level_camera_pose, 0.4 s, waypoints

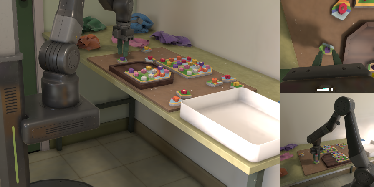R -58 573 1883, 0 100 0, 61 0 -79, 32. Base. Camera 632, 2 38 92, 100 -4 0
R486643721500600500561500421032 B500500500

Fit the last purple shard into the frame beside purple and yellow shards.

R486647720500600500561500421032
